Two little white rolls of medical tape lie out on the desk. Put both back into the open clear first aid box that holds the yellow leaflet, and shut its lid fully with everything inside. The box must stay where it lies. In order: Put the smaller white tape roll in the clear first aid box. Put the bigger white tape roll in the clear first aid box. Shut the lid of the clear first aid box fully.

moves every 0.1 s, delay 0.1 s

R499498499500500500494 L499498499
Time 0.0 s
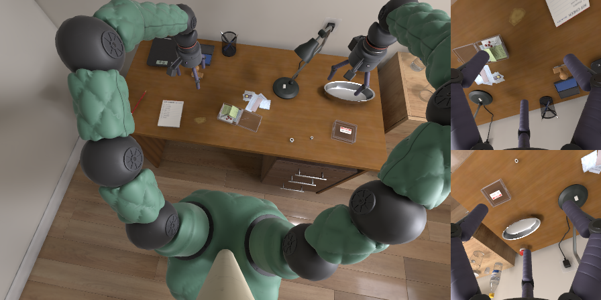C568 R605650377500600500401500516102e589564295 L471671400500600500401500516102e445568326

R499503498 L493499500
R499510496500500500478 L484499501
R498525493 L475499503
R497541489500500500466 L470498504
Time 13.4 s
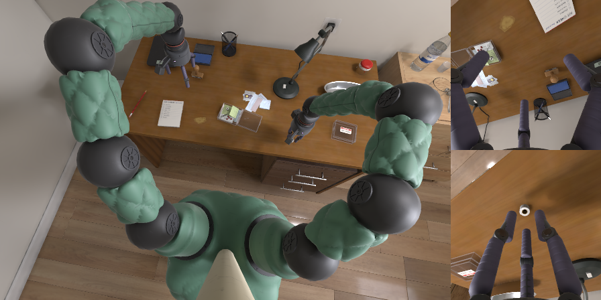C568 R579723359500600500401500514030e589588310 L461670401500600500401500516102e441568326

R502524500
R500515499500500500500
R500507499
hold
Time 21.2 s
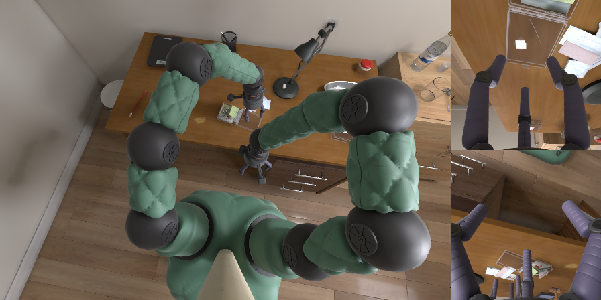C568 R529711322500600500425500434102e560571299 L535715383511599496474507596063e482592340

L522511493
hold
L503500499500502499500
hold
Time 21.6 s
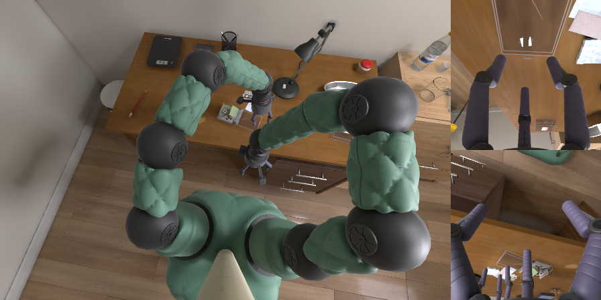C568 R529711322500600500425500434102e560571299 L542719380512599495485507599063e488598340

L500499500
hold
hold
hold
R498499499
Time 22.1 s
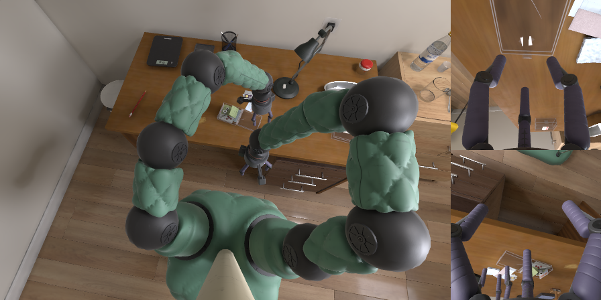C568 R529711322500600500425500434102e560571299 L543719381513599495485507599063e489598340

hold
hold
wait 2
L499503499
L500509499
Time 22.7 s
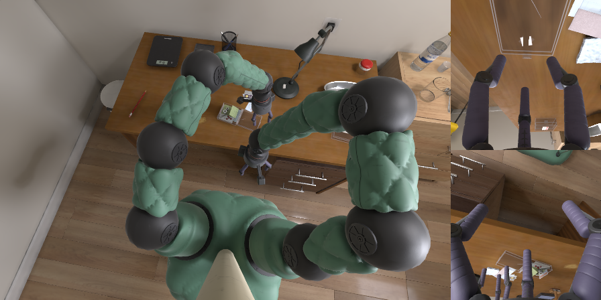C568 R529711322500600500425500434102e560571299 L543719381513599495485507599063e489598340

L500519500
L500525500
L499526500
L499522500501500500512
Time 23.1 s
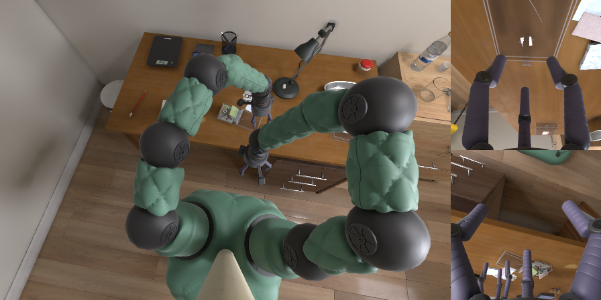C568 R529711322500600500425500434102e560571299 L543725381513599495485507599063e489602341

hold
L500506499
hold
hold
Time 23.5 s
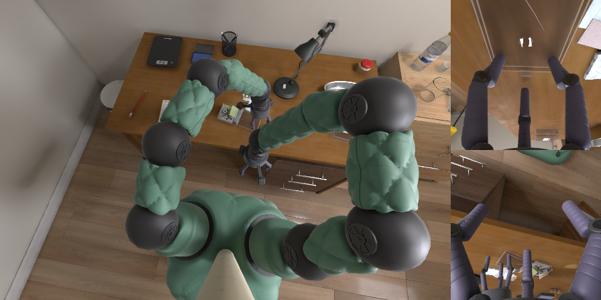C568 R529711322500600500425500434102e560571299 L543730381513599495485507599072e490606342

hold
L499497499
L499492499
L499484499500500501500
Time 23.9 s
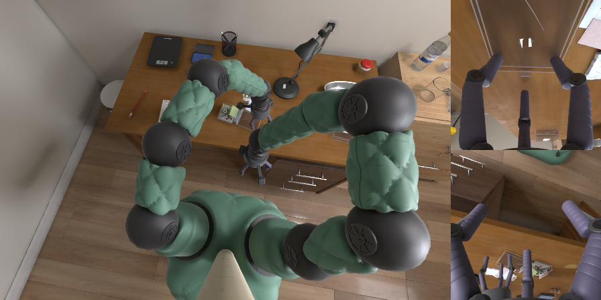C568 R529711322500600500425500434102e560571299 L543730381513599495485506599074e490606342

L497474500501500503500
L494467502502500504500
L489465503502500505500
L485465505502500505500
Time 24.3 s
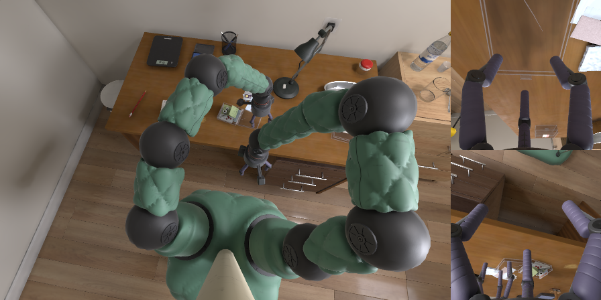C568 R529711322500600500425500434102e560571299 L542723381510599496485505599074e490602341

L483470506501500504500
L483476505501500503500
L487484504
hold
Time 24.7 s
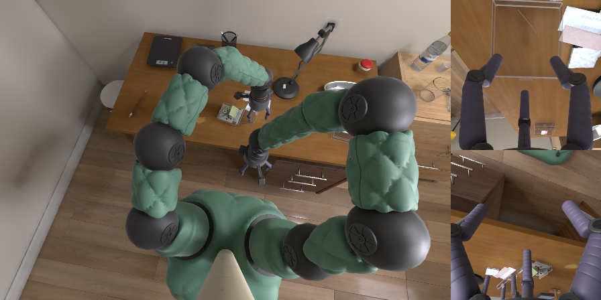C568 R529711322500600500425500434102e560571299 L537714383506600498485503599074e487595339

L497496500500500501500
L499498499
hold
hold
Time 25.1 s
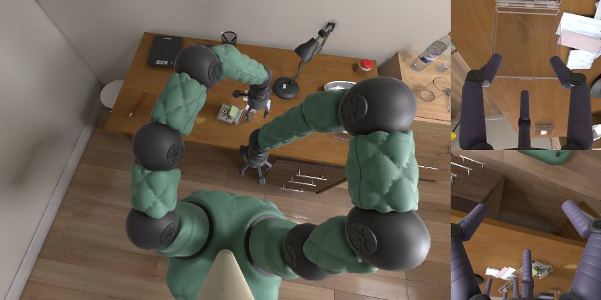C568 R529711322500600500425500434102e560571299 L536713384505600498485503599074e486593339

hold
L497495500499500496500
L494492501497500491500
L490489503494500485500
L486487504492500481500
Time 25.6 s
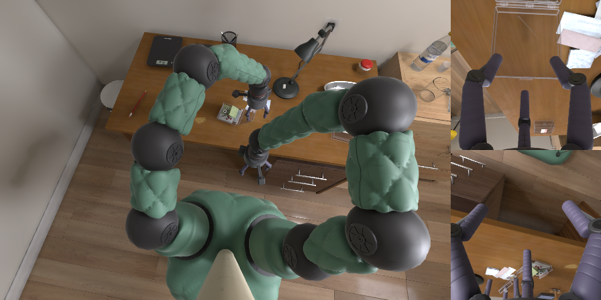C568 R529711322500600500425500434102e560571299 L535713384508600497485504599074e484593339

L484486506491500478500
L482486506491499476500
L482486507491499476500
L481488507491500476500
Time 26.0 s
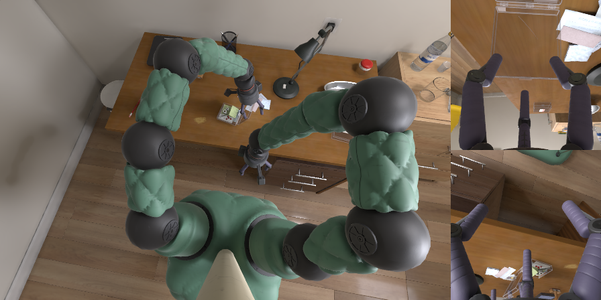C568 R529711322500600500425500434102e560571299 L531709385528595489487516598074e474591342

L481489507491500476500
L481491507491500476500
L481492507491500475500
L480494507491500475500
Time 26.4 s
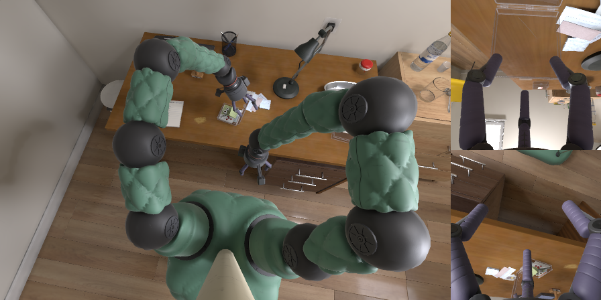C568 R529711322500600500425500434102e560571299 L526706387551584480492528596074e462595344

L480495507491500475500
L480496508491500476500
L480498507491500476500
L480500507491500476500
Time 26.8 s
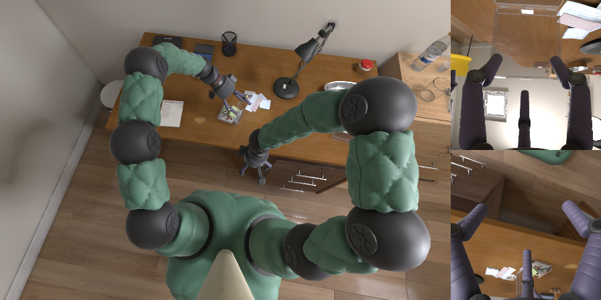C568 R529711322500600500425500434102e560571299 L520705390571565472501538592074e453604348

R500499499 L480502507491499476500
L480503507491499476500
L482504506492500479500
L485503504494500482500
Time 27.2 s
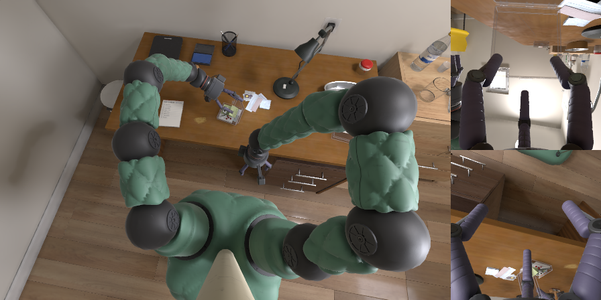C568 R529711322500600500425500434102e560571299 L513706392584542467511545588074e446618351

L491502502496500488500
hold
hold
L500499499500500499492
